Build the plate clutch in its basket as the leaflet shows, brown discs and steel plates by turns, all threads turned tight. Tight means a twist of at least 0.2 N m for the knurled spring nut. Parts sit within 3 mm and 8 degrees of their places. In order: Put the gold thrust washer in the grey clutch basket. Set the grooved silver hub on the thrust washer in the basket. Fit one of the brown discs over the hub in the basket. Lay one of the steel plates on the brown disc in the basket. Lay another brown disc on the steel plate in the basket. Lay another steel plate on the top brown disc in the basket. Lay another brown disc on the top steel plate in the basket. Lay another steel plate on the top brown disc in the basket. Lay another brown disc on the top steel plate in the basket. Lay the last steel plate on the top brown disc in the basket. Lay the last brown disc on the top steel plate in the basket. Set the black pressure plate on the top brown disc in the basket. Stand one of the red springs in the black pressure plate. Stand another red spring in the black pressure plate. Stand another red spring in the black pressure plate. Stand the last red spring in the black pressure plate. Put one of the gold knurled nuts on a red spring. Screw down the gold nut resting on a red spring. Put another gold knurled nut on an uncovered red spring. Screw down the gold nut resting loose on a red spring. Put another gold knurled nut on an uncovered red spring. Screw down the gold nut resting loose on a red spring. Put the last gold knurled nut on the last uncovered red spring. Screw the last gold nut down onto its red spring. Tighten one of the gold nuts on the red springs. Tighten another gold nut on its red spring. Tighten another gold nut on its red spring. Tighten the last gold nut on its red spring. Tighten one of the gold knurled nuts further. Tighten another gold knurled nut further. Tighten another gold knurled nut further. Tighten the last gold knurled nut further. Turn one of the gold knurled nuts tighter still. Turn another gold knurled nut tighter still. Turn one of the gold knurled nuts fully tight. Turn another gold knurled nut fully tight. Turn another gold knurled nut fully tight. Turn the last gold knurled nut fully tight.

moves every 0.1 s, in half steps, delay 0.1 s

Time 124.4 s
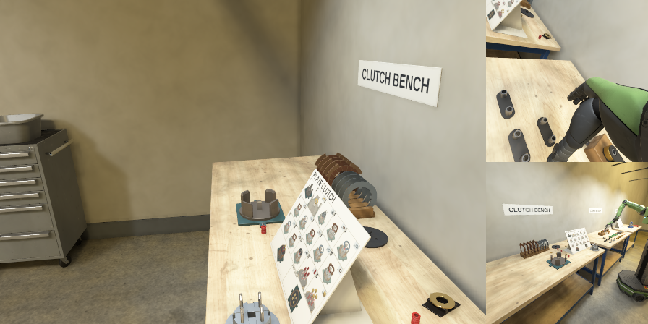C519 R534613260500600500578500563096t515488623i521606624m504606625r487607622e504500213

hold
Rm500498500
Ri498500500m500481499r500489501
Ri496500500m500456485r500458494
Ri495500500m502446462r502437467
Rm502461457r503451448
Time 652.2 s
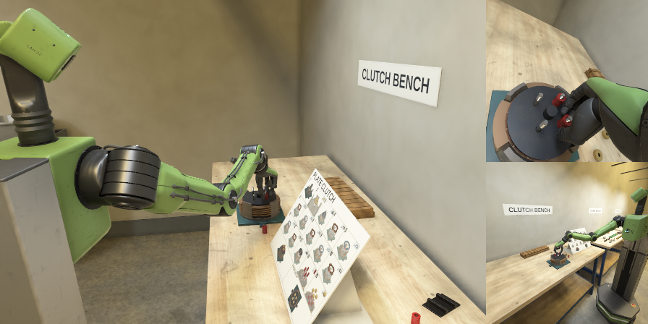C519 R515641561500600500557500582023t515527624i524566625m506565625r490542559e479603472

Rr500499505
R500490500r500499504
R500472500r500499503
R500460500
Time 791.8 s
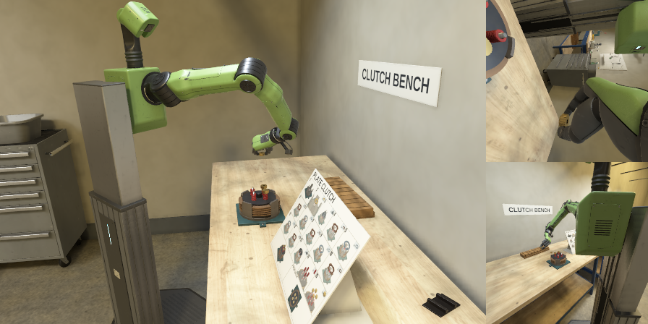C519 R515612607503564577400500505010t515530625i515566626m506544566r490541559e505525538

R498452498e500454500
R498450498e500454500
R498448498e500454500
R498450498e500454500
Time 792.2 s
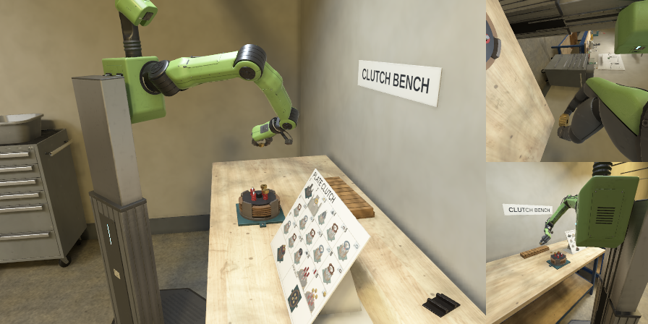C519 R515602607503564577400500505010t515530625i515566626m506544566r490541559e505515538

R498452498e500454500
R498454498e500454500
R498458498e500456500
R498468498e500462500
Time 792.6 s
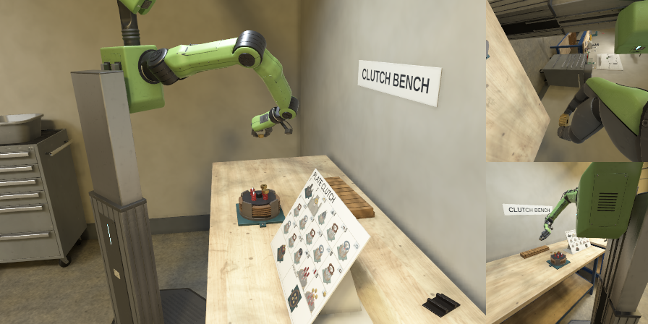C519 R515592607503564577400500505010t515530625i515566626m506544566r490541559e505505538

R500480498e500476500
R500490500
hold
hold
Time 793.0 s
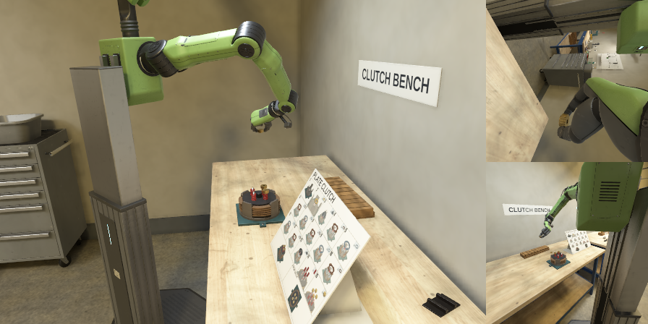C519 R515587607504564576400501505010t515530625i515566626m506544566r490541559e505499537

hold
hold
R498516490500508500500
R495536477502516502500
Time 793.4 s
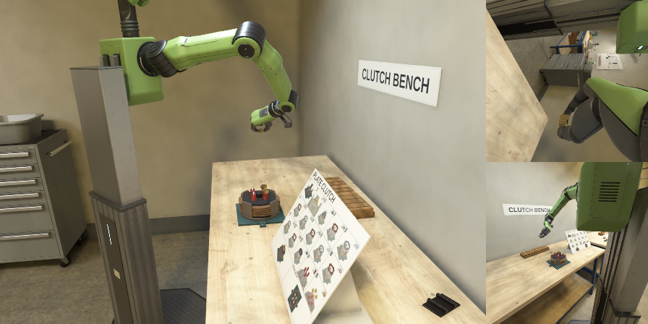C519 R515587607504564576400500505010t515530625i515566626m506544566r490541559e505499537

R489558461503524503500t499506498i501493498m500500501
R487570452502528502500
R484576444500532502500
R479574443500534502500t501507498i501492498
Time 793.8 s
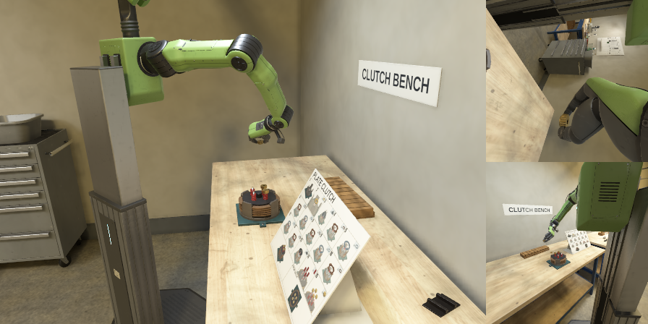C519 R513600598517563576403499523010t514530624i515566626m506544567r490541559e501508529

R477574442500534500500t501508498i501491498m500501499r500501499
R472572441500534498500t501509498i501490498m500501498
R472570439498534498500t501510498i501489497m500501498r500501498
R470568437498534498500t501512497i501488496m500500498
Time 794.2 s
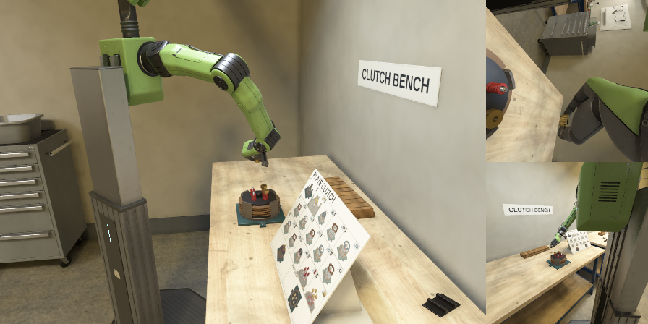C519 R509615585535563569411498546010t514530624i515566626m506545565r490542558e490521515

R471562441498532498500i502487496r500501498
R472554447500530498500i502488497m500500499
R482540463500522498500
R489526478498516498500t501509498i501492498
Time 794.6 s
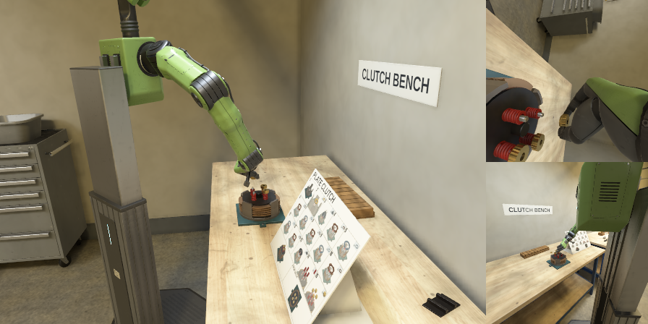C519 R504628573550563559424499565010t514530624i515565625m506545563r490543556e474532505

R496512493t501508498i501493498r500499501
Rt501506499i501494499m500500501r500499502
Rm500500502
Rm500499503r500499502
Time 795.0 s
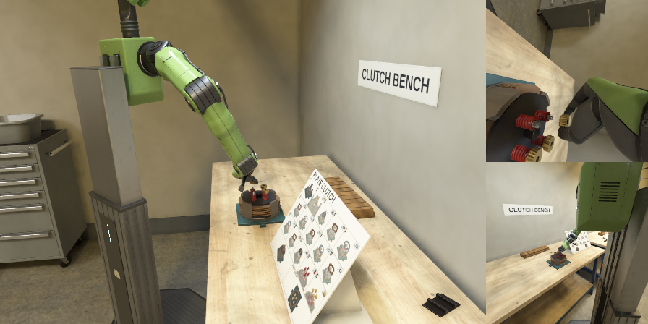C519 R503630571553563556427500569011t514530624i516566626m506545564r490543557e470535503

hold
R498502500500504500500
R498504500498506502500
R498504502498506502500
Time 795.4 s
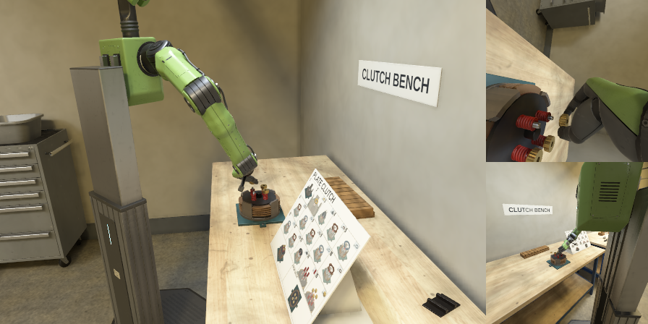C519 R503631571554563555428500570010t514530625i516566626m506544566r490542559e469536503

R498504502497506503500
R498506500497506503500
R498506500498506502500
R498506500498508502500
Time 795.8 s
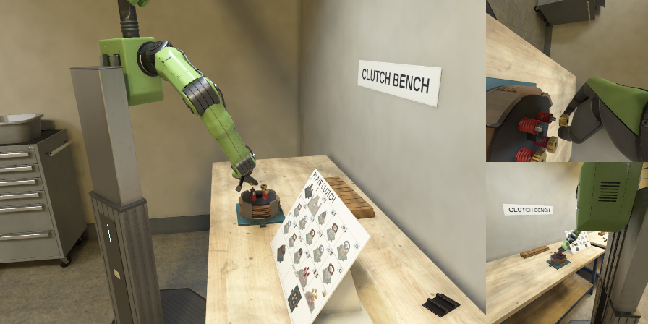C519 R503632571555566552431500573010t514530625i516566626m506544566r490542559e469536503

R500506500498508502500
R500504500
R498502500500504500500
R498504502500504500500
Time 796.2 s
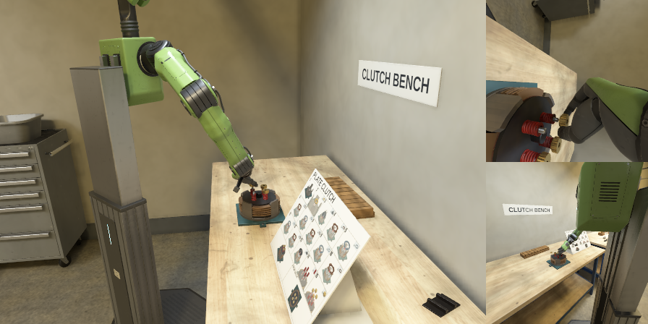C519 R503633571556567549434500575010t514530625i516566626m506544566r490542559e467537503

R498504502500504500500
R500504502500504500500
R500502500500504500500
R500504500500504500500
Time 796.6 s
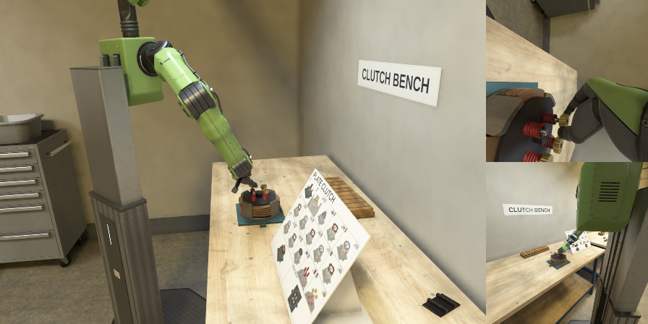C519 R503634571558567547437500577010t514530625i516566626m506544566r490542559e465539502

R498504500500506500500
R498504502
R498504500500504500500
R500504500500504500500
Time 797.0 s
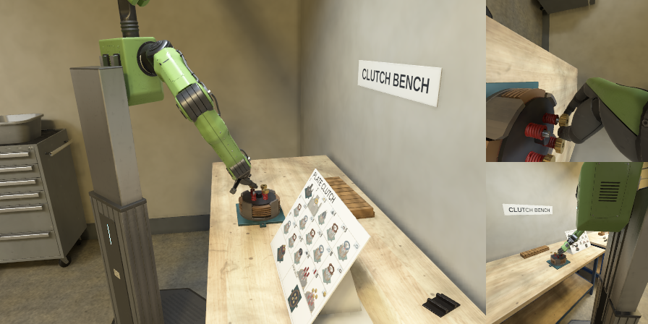C519 R502635571559567546439500579010t514530625i516566626m506544566r490542559e464540502

R500504500500504500500
R498502500498504500500
R498504500498504500500
Rt502508498i500493498
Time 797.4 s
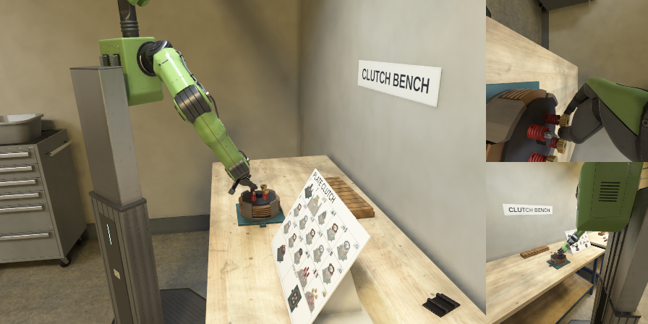C519 R502635571560567544441500581010t514529625i516566626m506544566r490542559e462541502

Rt503509498i500492498m500501499
R500502502500500500500t504510497i501491497r500501499
Rt504511497i502490497m500501498r500501498
R500500500t504513497i502489497
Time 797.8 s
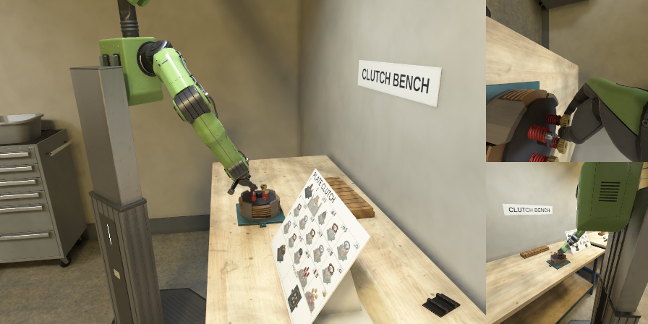C519 R502636571561567543442500582011t513529624i515565625m506545565r490542558e462541502

Rt504513497m500500498r500501498
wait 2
Rt503511498i501491498
Rt501504499i500496499
Rt500499500i500501500
Rt500498500i500502500
Rt500497500i500503500
Rt500496500i500504500
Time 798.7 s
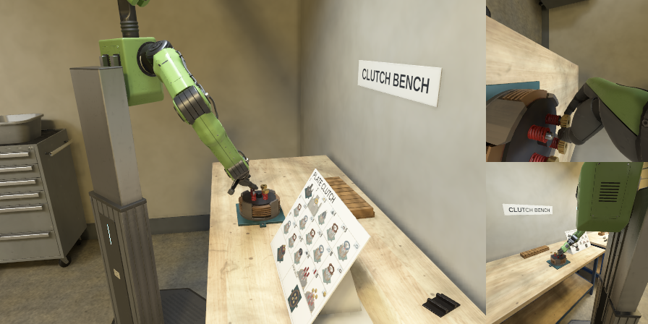C519 R502636571561567543442500582014t513527625i515567625m506545563r490543556e462542502

Rt501496500i500504500m500499504r500498504
Ri500502500m500499507r500497506
Rt502499500m500499507r500497507
Rm500500506r500499505
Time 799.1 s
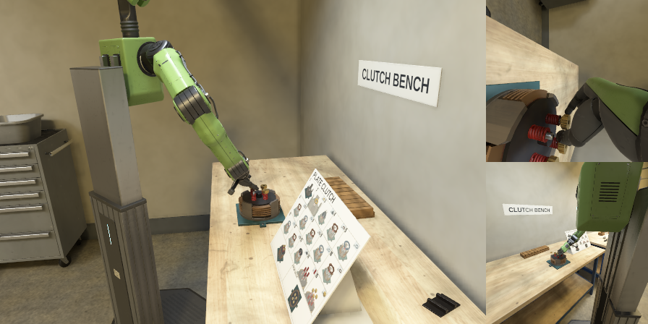C519 R502636571561567543442500582019t514523625i515571625m506543568r490541561e462542502

Rm500500502r500500504
R502488498500492500500m500500502
R503478495500480500500m500500502
R506472499500474500500
